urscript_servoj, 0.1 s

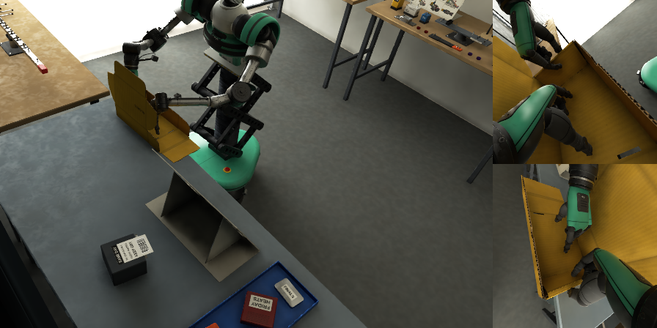R joints 48 21 -35 94 45 -86 -6, 539 -69 863, -10 -9 -99, 70 70 -14, 10, tips 11 27 123, 17 61 123, 6 44 68, -10 40 60, -21 40 55. L joints 62 24 -50 66 83 -76 -64, 569 73 812, 2 0 -100, -1 100 -1, 72, tips 15 13 123, 15 -105 123, 6 -44 74, -10 -40 66, -21 -39 60. Torso joints 230. Base. Camera 1420 1294 2059, -57 -43 -70, -69 71 12
servoj([0.8428, 0.3668, -0.6164, 1.6465, 0.7804, -1.5075, -0.0968]) # right
rq_move(228) # right
set_thumb([0.011, 0.027, 0.123]) # right
set_index([0.017, 0.061, 0.123]) # right
set_middle([0.006, 0.044, 0.068]) # right
set_ring([-0.010, 0.040, 0.060]) # right
set_little([-0.021, 0.040, 0.055]) # right
servoj([1.0741, 0.4106, -0.8785, 1.1486, 1.4517, -1.3231, -1.1113]) # left
rq_move(64) # left
set_thumb([0.015, 0.013, 0.123]) # left
set_index([0.015, -0.105, 0.123]) # left
set_middle([0.006, -0.044, 0.074]) # left
set_ring([-0.010, -0.040, 0.066]) # left
set_little([-0.021, -0.039, 0.060]) # left
set_torso([0.230])
set_base([0.000, 0.000, 0.0000])

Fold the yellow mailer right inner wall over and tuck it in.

servoj([0.9217, 0.3222, -0.6643, 1.5128, 0.8149, -1.5643, -0.1940]) # right
rq_move(255) # right
set_thumb([0.017, 0.034, 0.122]) # right
set_index([0.016, 0.067, 0.125]) # right
set_middle([0.006, 0.044, 0.065]) # right
set_ring([-0.010, 0.041, 0.058]) # right
set_little([-0.021, 0.040, 0.053]) # right
servoj([1.0664, 0.3931, -0.8834, 1.0973, 1.4545, -1.3151, -1.1456]) # left
rq_move(102) # left
set_thumb([0.013, -0.006, 0.127]) # left
set_index([0.016, -0.091, 0.127]) # left
set_middle([0.006, -0.044, 0.075]) # left
set_little([-0.022, -0.040, 0.061]) # left
set_torso([0.229])
set_base([0.000, 0.000, 0.0002])
